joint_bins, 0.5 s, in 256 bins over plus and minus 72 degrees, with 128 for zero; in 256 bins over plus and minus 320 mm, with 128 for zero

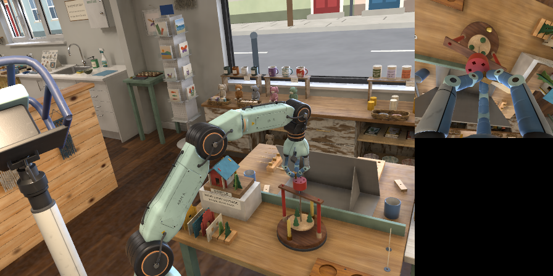R joints 102 39 61 10 82 -105, -110 -601 288, 5 -1 -100, 100 2 5, 9, tips 0 -10 146, 12 7 146, -12 7 146. Torso joints 282. Base. Camera -788 294 987, 72 -55 -42, -65 -75 -14

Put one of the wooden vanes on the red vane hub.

128 128 130 128 126 128 0 128 128 128 128 128 128 128 128 128 128 128 128 128
